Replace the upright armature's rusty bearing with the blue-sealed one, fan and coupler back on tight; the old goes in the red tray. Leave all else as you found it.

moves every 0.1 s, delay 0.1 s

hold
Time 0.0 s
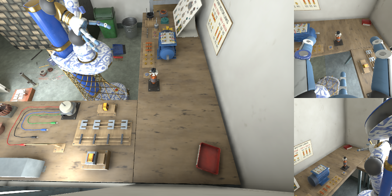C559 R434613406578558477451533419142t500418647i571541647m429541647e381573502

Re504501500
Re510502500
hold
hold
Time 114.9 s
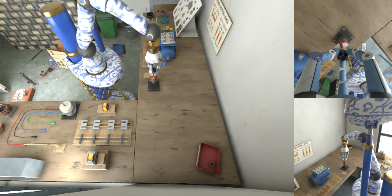C559 R501662396500600500402500481023t500481646i516510646m481510646e430571424

hold
R500499500500499500500t500507497i492496496m509495496
R500499500500496500500t500501500i499500500m501500500
R499500500500485500500t500499500i501500500m499500500
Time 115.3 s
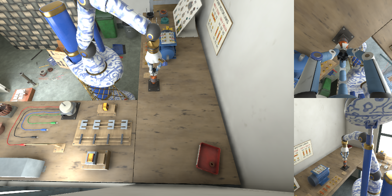C559 R501662396500600500402501480024t500481646i516510646m481510646e430571424

R499500500500471500500t500498500i501501500m499501500
R500500500500457500500t500498500i502501500m499501500
R500500500500446500500t500498500i503501500m498502500
R499500500500443500500t500496500i506502500m497502500
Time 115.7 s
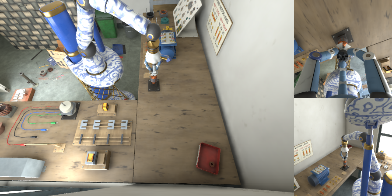C559 R501662396500600500425500434029t500477647i518512647m479511647e430571423

R500499500500442500500i504502500m498502500
R500499500500442500500m500501500
R500500500500442500500
R500500500500441500500
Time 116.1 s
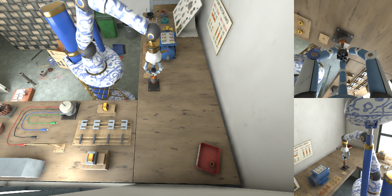C559 R501662396500600500504500400036t500474647i522513647m477513647e429571420

R500500500501442500500
R500500500501441500500
R500500500500441500500
R500500500500442500500
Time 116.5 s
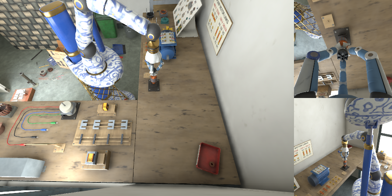C559 R501662396500600500580500441036t500474647i522513647m478513647e428571418

R500500500500442500500
R500499500500442500500
R500499500500441500500
R500500500500441500500e497502489
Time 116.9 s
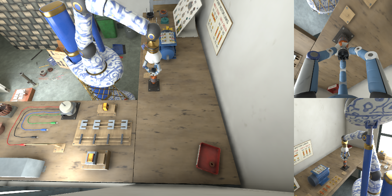C559 R501662396500600500599500514036t500474647i522513647m478513647e427571415

R500500500500441500500
R500500500500443500500
R500500500500442500500
R499500500500442500500
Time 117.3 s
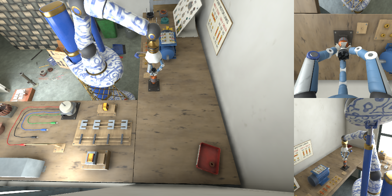C559 R501662396500600500541500591036t500474647i522513647m478513647e426572411

R499499500500442500500
R500499500500441500500
R500500500500443500500
R500500500500451500500
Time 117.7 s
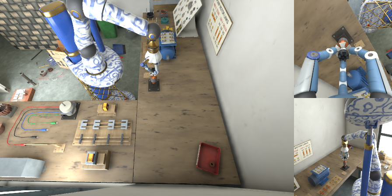C559 R501662396500600500455500589036t500474647i522513647m478513647e424573407

R500500500500461500500
R500500500500478500500
R500500500
hold
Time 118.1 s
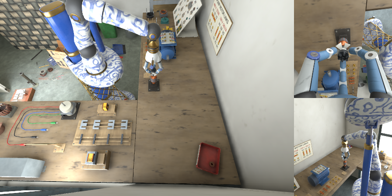C559 R501662396500600500419500559036t500474647i522513647m478513647e424574404

R500500500500500500500
Rt500504500i498498500m503498500
R500500500500501500500t500506500i496497500m505497500
R500499500500502500500t500506500i496497500
R500499500500503500500t500506500i495497500m505497500
R499500500500506500500t500506500i499500500m501500500
